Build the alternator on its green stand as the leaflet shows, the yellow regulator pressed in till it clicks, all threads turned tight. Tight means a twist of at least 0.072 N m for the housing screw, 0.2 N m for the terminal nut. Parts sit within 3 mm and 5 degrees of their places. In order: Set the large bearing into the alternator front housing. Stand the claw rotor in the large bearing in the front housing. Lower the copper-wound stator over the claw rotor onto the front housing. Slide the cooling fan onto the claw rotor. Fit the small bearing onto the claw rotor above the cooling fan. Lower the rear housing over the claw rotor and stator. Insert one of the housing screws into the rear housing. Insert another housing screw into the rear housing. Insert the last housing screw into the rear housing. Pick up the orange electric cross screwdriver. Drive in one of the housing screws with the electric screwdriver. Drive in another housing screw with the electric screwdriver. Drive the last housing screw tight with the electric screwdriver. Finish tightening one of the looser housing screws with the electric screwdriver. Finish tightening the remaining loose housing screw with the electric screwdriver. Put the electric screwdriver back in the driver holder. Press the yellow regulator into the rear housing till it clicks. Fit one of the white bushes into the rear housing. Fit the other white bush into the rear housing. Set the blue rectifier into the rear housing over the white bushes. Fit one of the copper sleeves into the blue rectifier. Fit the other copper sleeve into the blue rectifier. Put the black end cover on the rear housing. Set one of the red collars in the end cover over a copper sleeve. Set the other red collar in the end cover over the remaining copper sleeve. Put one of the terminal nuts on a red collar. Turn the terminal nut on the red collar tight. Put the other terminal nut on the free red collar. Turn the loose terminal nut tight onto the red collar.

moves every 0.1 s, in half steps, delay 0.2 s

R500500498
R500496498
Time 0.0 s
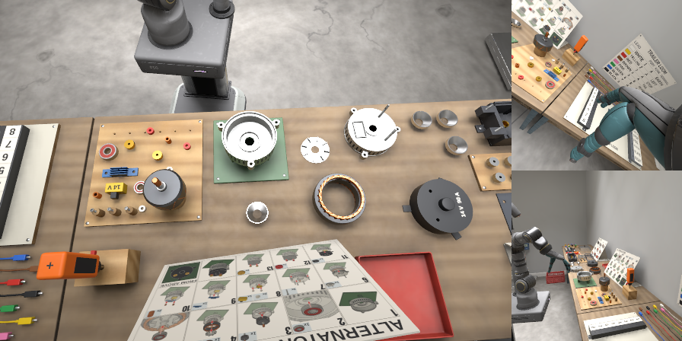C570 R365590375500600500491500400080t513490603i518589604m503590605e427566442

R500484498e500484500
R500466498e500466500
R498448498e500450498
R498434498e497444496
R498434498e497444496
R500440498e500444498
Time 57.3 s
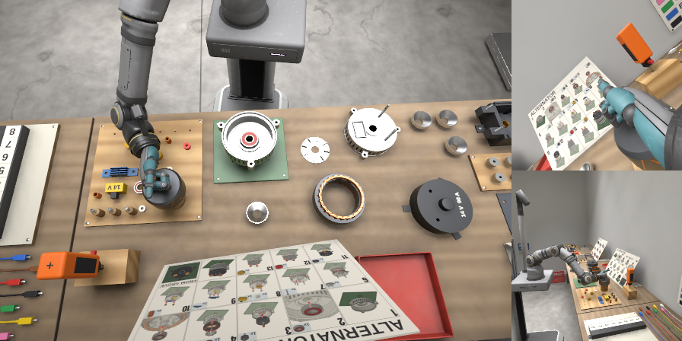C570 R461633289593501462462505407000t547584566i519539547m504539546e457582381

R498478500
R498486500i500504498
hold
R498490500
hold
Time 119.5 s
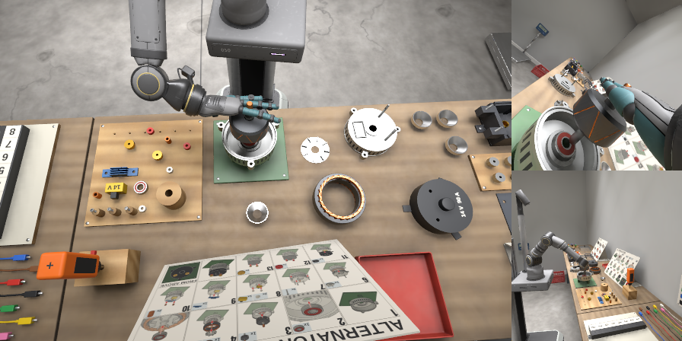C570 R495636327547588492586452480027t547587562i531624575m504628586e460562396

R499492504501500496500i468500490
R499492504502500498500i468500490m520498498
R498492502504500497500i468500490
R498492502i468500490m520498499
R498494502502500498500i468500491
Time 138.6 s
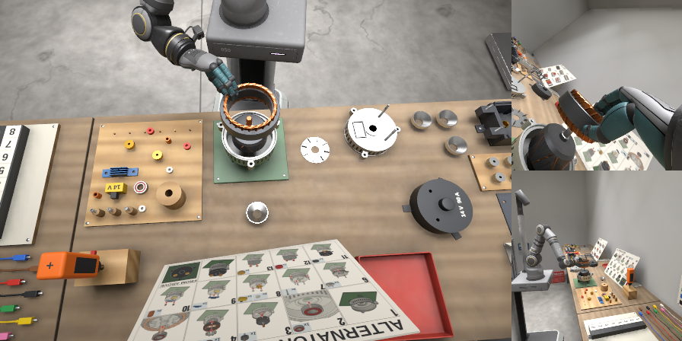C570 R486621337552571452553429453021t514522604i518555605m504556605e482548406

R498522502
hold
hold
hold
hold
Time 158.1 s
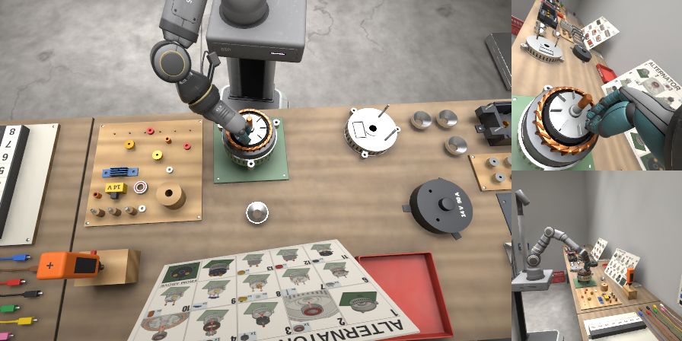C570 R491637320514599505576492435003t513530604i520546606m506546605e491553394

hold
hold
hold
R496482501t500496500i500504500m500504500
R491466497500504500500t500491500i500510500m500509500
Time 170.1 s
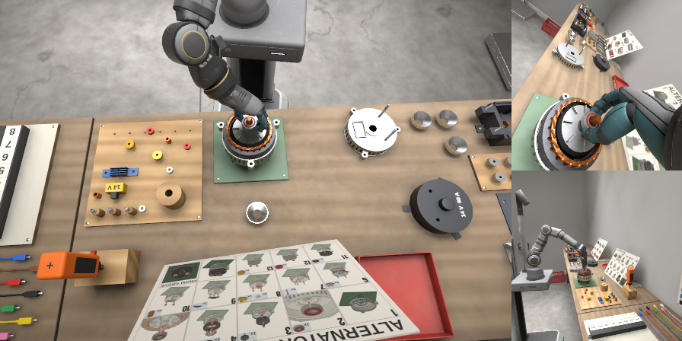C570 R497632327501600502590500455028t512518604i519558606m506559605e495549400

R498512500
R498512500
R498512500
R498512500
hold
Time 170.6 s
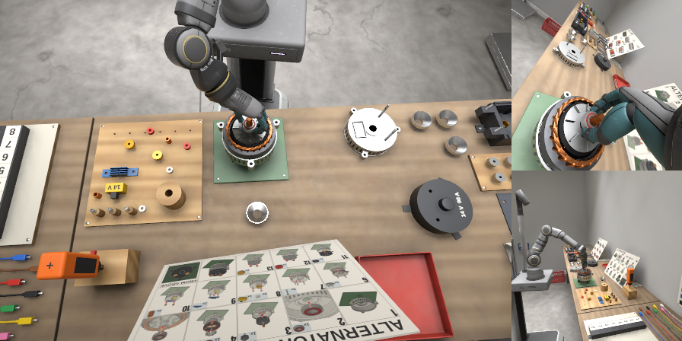C570 R497634327501600502589501455028t512518604i519558606m506560605e495550399

R498504500
hold
R500502500
R500500500
hold
Rt503517496
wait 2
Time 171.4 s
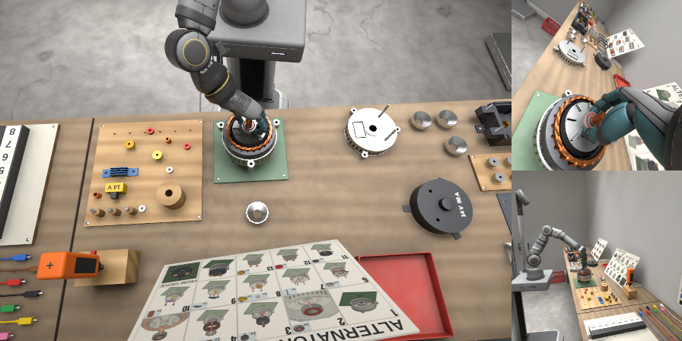C570 R497636327501600502589500455028t512518604i519558606m505559605e495550398

hold
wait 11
Rt501517496
hold
hold
hold
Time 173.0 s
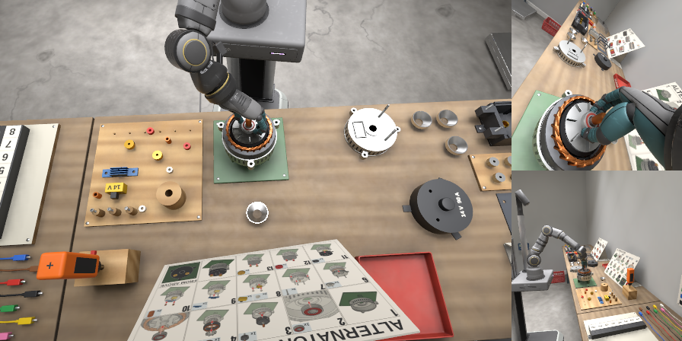C570 R497636327501600502589501455028t513518605i519558605m505559605e495550398

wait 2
Rt501514497i500494499m500494498
Rt500505499i500498499m500498499
Rt500499500i500501500m500501500
Rt500499500i500502500
Rt501499500i500503500m500502500
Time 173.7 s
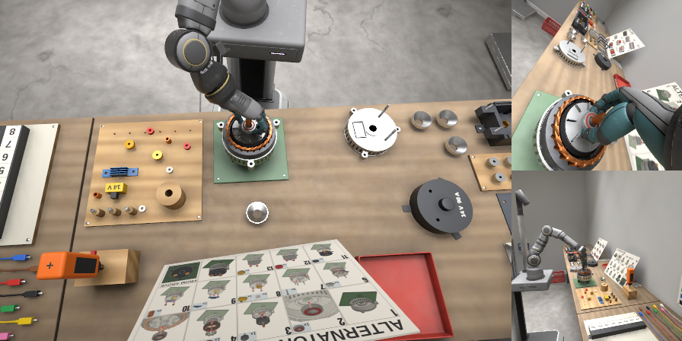C570 R497636327501600502589501455029t513517605i520558605m506559605e495550398

Rt501499500i500504500m500503500
Rt501496500i500508500m500506500
Rt500494499i500512500m500509500
Rt500496500i500513501m500510501
Rm500509501
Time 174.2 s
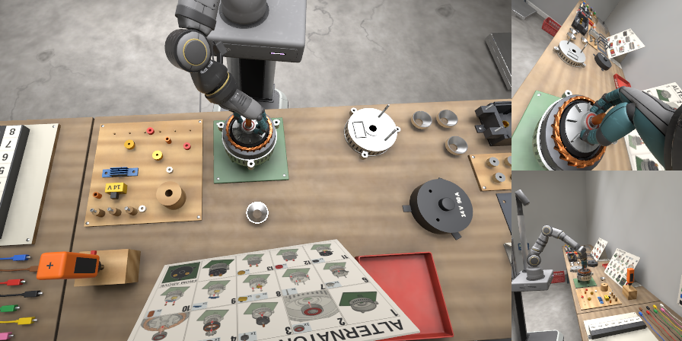C570 R497636327501600502589501455033t513514605i519559605m505561605e495550398

R500500500i501501500m500509501
R498490500t500501500i501497500
R498478498m500505501
R498476498i500498500m500501501
Rm500496500
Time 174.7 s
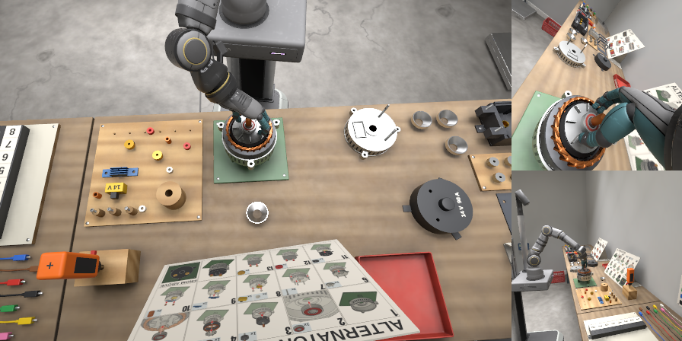C570 R497635327501600502590500455047t513510605i520570605m505570605e495550399

Rm500495500
hold
Rm500498500
hold
Rt500498501i500503501
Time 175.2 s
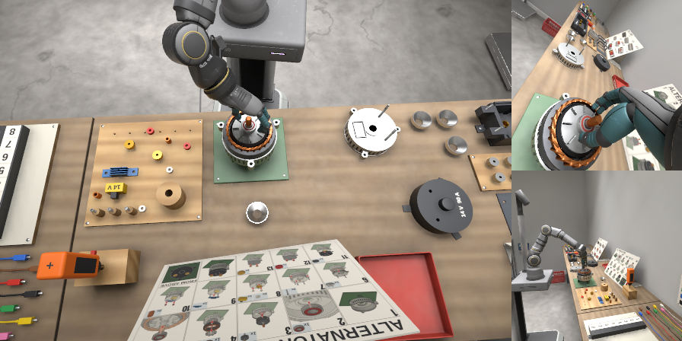C570 R497632327501600502590501455044t513511604i520568605m505569605e495549400

Rt500492501i499509501m500505501
Rt500485500i498516500m499513501
Rt500482498i498518498m498519500
Rt500485498m498517499
hold
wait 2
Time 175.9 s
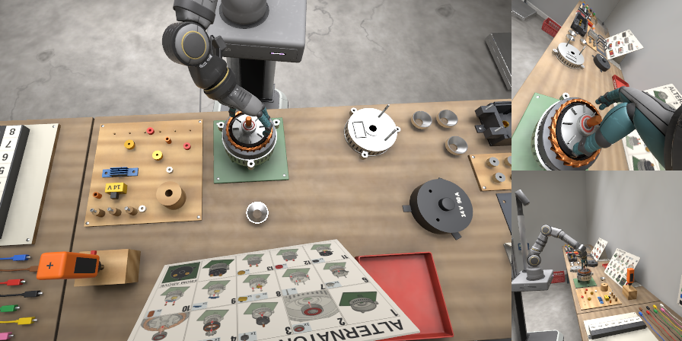C570 R497632327501600502589501455080t513494604i518587605m504585606e495549400

hold
R506478499500502500500t500504501i500494501m500496500
R518456499504504499500t500509501i500488501m500491500
R550442498512510500500i500488501m500488500
R585448498520518501500t500507501i500496500m500490500
R621470496529524501500t500505500i500497500m500495500
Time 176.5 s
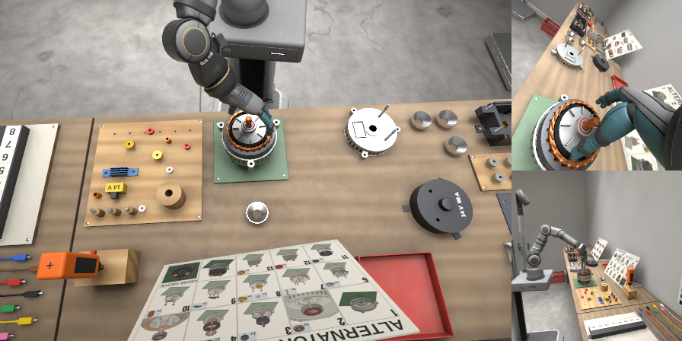C570 R497631327501600502589501455080t513491604i518585605m503588605e495549401

R641490494535530500500t500502500i499500500m500501500
R649508493536532500500t500507501i500496500m500499500
R651518493536532498500t500502500i500499500
R651524495536532496500t500506500i500497500m500497500
R651526495535532494500t500499500i500501500m500499500
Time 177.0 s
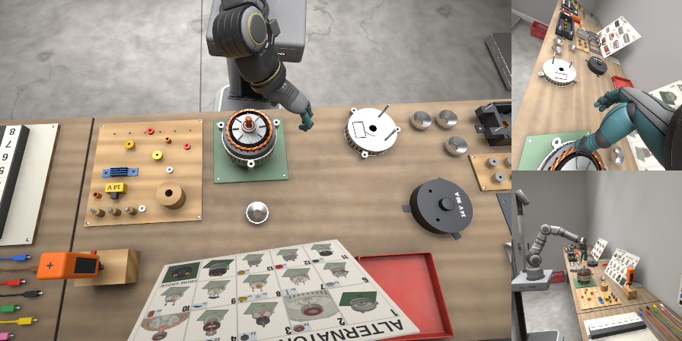C570 R521623326502597522580512442063t513501605i517576606m503578605e501549402

R649528495537534494500t500502500i500498500m500498500
R649530495537532492500t500498500i500501500m500500499
R647534495535532490500m500500499
R645538496534532488500m500501500
R639542497533532488500
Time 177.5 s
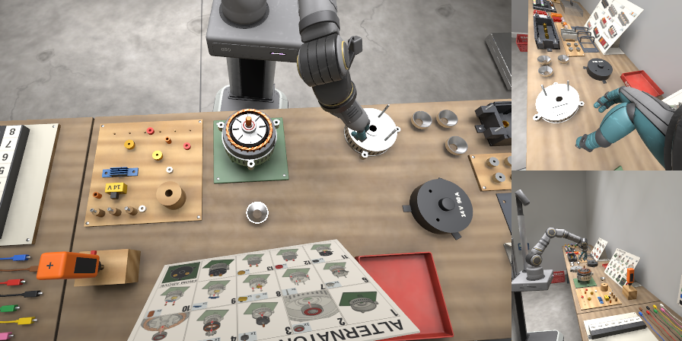C570 R554629326512588546566527430057t513504605i518574606m504575605e514557394

R631544496531530489500
R611548497525526490500
R589550497520520488500
R554550497513514492500
R528546497
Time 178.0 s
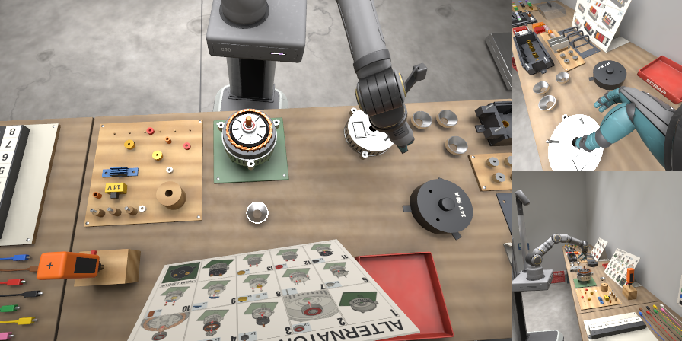C570 R581636326528575560553540425060t513503605i518575606m503576605e526572387

R510532498502504498500
hold
hold
hold
hold
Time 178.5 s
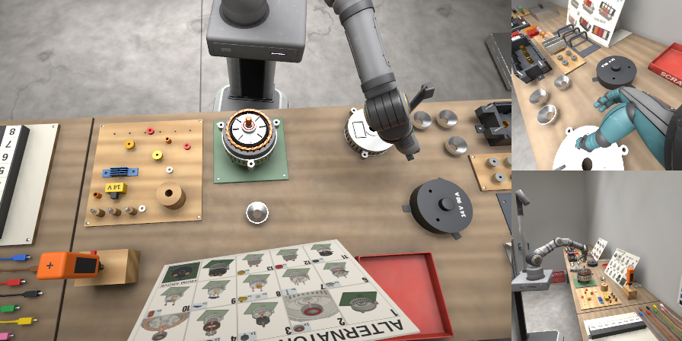C570 R591646326536569563549543424060t513503605i518575606m503576605e528580384

hold
hold
R496498501
hold
R496496501
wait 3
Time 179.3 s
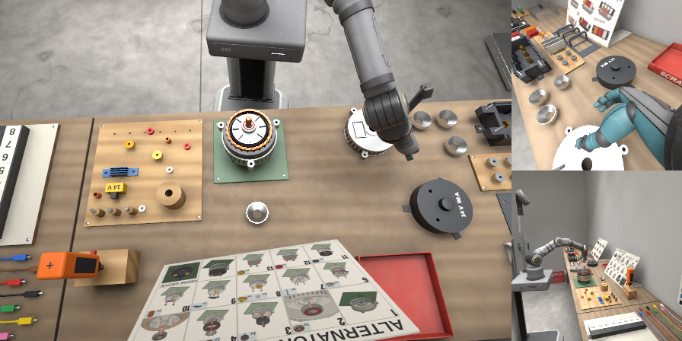C570 R591646326536569563549543424060t513503605i518575606m503576605e528580384

R498514500
R498530502
R498552502
R498564500
R498566498
R496562501
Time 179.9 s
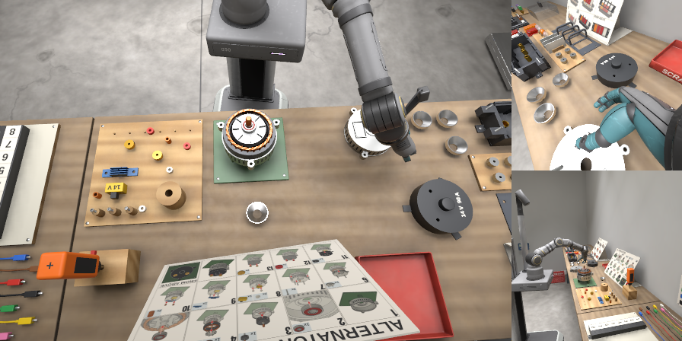C570 R591649326536569563549543424060t513503605i518575606m503576605e529581383

R498548500
R498534500
R498520500
hold
hold
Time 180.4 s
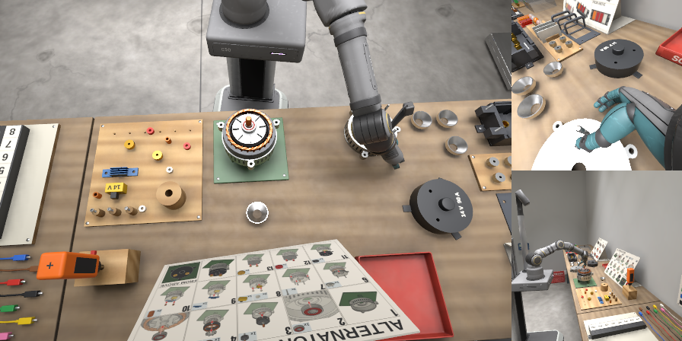C570 R591662326536569563549543424060t513503605i518575606m503576605e530587381

Rt500501500i500499500m500497500
Rt500503500i500496500m499495500
hold
R498498500502500500500t500503500i500496500m500495500
Rt500503500i500496500m500495500
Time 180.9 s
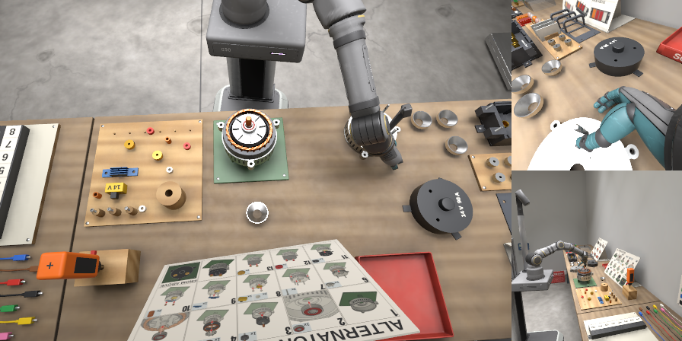C570 R591663326536569563549543424057t513504605i518574606m504574605e530588381

Rt500503500i500496500m500495500
Rt500503500i500496500m500495500
Rt500503500i500495500m500495500
Rt500503500i500495500m500495500
Rt500498500i500495500m500495500
